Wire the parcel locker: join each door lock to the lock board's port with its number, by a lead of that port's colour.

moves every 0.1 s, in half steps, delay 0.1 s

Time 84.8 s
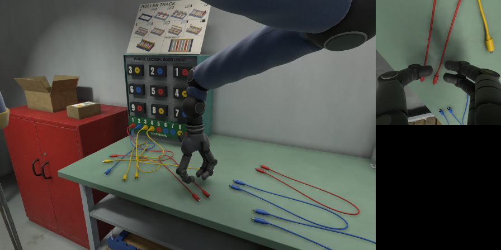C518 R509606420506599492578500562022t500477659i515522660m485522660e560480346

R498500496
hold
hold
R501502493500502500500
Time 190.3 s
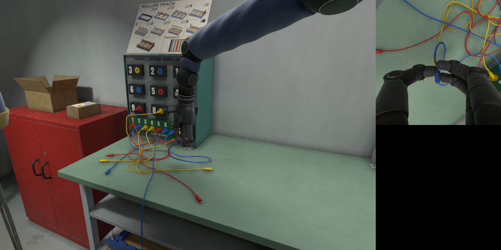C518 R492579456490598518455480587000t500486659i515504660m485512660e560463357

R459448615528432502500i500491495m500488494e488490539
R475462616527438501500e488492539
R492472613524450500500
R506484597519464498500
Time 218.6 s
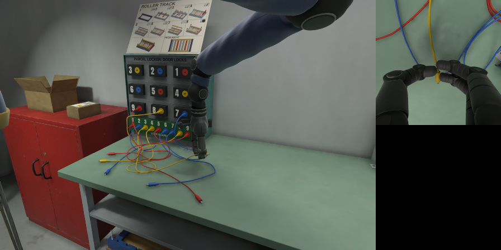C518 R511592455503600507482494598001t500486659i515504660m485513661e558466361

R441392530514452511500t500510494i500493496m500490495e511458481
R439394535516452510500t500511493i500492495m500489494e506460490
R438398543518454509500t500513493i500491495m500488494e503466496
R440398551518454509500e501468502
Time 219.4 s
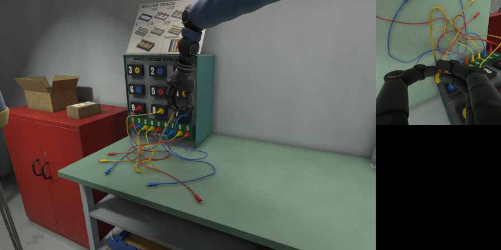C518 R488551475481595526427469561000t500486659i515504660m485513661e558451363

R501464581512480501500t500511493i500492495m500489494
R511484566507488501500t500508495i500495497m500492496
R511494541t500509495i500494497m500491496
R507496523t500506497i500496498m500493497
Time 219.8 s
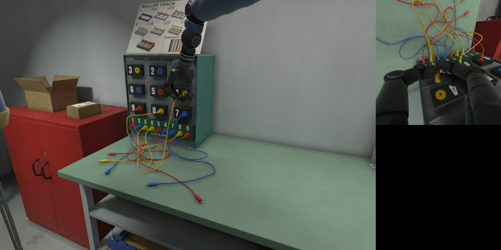C518 R489545491476593529420464548000t500486659i515504660m485513661e555450370

R502496508t500506496
hold
Rt500507496
R497498499
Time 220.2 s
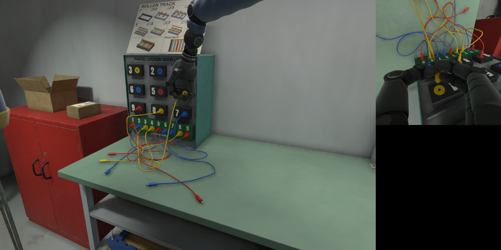C518 R489545493476593530420464548000t500486659i515504660m485513661e555450371

R498498501502500499500e502496499
R501496506502498499500
R505494511501496497500
R508494516501496497500
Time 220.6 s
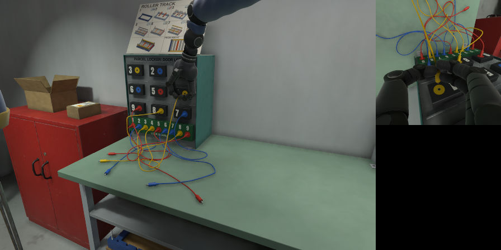C518 R490545494476592530420464547000t500486659i515504660m485513661e555449372

R507494519501496497500
R506496517
R504496514500498500500
R503494512
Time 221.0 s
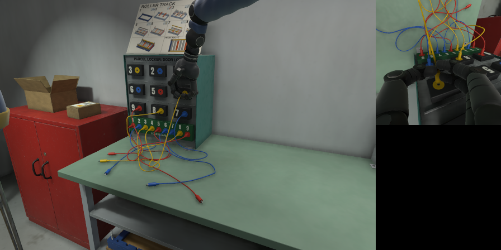C518 R492545498477593530418465545000t500486659i515504660m485513661e554449374

R503490512
R506490517i500495497m500492496
R508492521t500509495i500494496m500491495
R507494519t500510494i500493496m500490495
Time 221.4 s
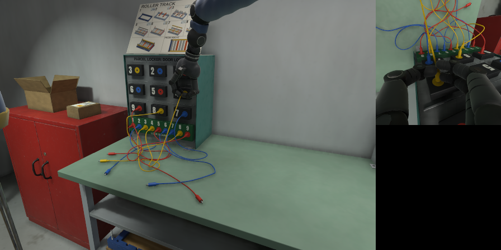C518 R493544500476593529418464545000t500486659i515504660m485513662e553449376

R506494517t500511493i500492495m500489494
Rt500512493i500491495m500488494
Rt500513492i500491494m500487493
hold
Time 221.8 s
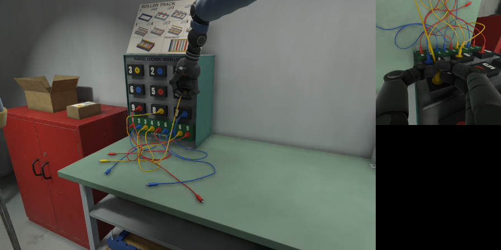C518 R493544501476593529418465545000t500486659i515504660m485513662e552449377

hold
hold
R502496508t500511493i500493495m500489494
R501498502t500503496i500503498m500497496
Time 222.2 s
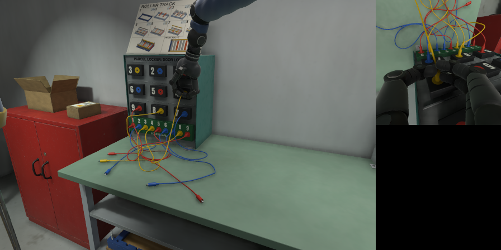C518 R493544501476593529418465545000t500486659i515504660m485513662e553449376

R500498500t500494499i500514500m500505498
Rt500491500i500517501m500508499
Rt500490501i500516501m500508500
R493494494t500494500i500508500
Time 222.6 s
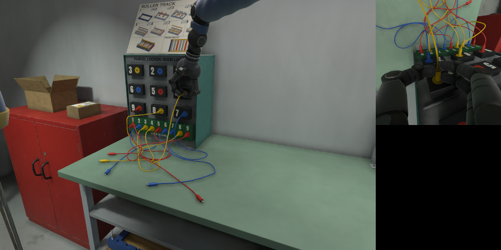C518 R494544501476592530418464545015t500480658i515517660m485518660e553449376

R492486484t500498500m500502500
R491482471t500501500
R486486447501496497500i500499500e516494464
R479496428501490497500t500501500e522496452
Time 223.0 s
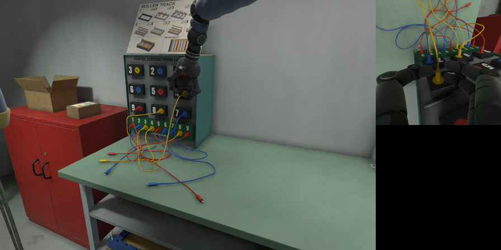C518 R493542497476592530418465545023t500477658i515522660m485522660e555448371

R475514415503476492500e518502449
R475532410502460486500e518506458
R475548410504442480500
R479548419505432478500
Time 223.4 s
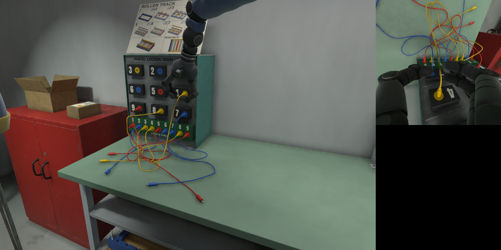C518 R488546479478594527408471525022t500477658i515521660m485522660e559448362

R483564417504424476500e507510481
R486560425505422478500
R486564425503420479500
R487568426501418479500
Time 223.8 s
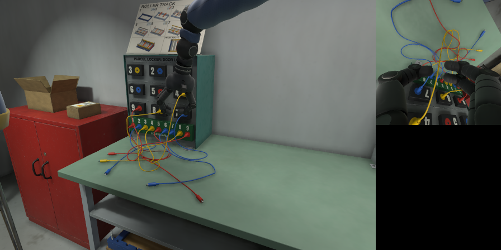C518 R485560462481596520405487471022t500477658i515521660m485522660e560450359

R491572429502418481500e499510503
R489574430501418484500
R492574431500418487500
R492576433498418487500
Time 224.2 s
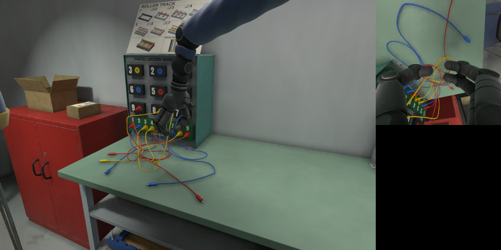C518 R484576447484598511437499422022t500477658i515521660m485522660e560453359

R493578435499418489500e497522508
R491576440500422491500e493522514
R490576443499430494500e494526512
R491570449498444496500
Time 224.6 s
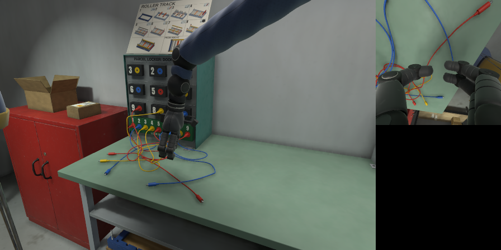C518 R483593433488599502491501400022t500477658i515521660m485522660e558458362

R489560459499460498500
R489548472499478498500
R490532483501490497500
R491518491
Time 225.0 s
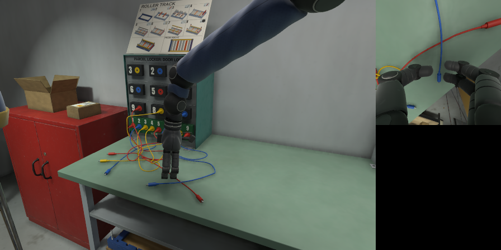C518 R481605426489599498516500401022t500477658i515521660m485522660e557464364

R494504496500500500500
hold
hold
R493502499
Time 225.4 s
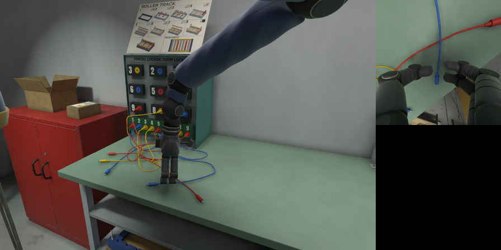C518 R481607425489599498517500401022t500477658i515521660m485522660e557465364

R488506497
R480510496
R476512496500498500500
R471516496
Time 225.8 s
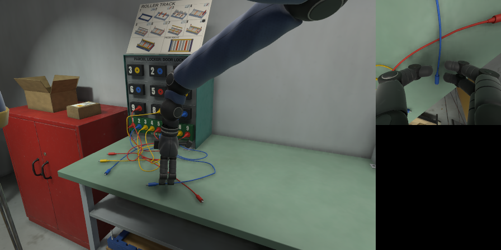C518 R478609424489599498517500401022t500477658i515521660m485522660e556467366

R473518495t500504500i500496500m500496500
R476518496m500495500
R480516496t500504500i500495500m500495500
R485510496t500503500i500495500m500495500e495506509
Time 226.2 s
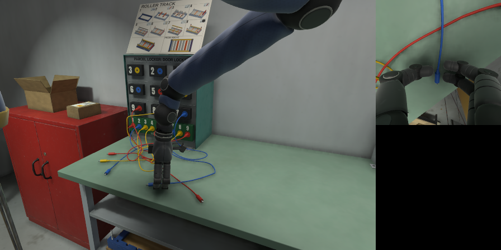C518 R473613424489599498518500402015t500481658i515518660m485518660e554471369

R490506498t500503500m500495500
Rt500503500i500497502m500495500
R496502500t500503501i500497502m500495500
Rt500498501m500499500
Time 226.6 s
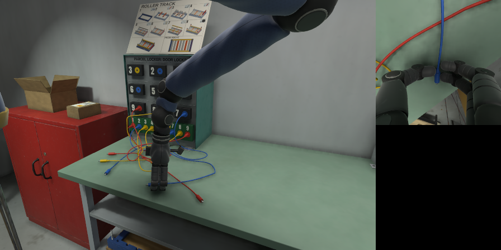C518 R472614423490599498517500402007t500484658i515513658m485513660e554470370

Ri500497502m500501500
Ri500497501m500501499
Ri500497501
Ri500497502
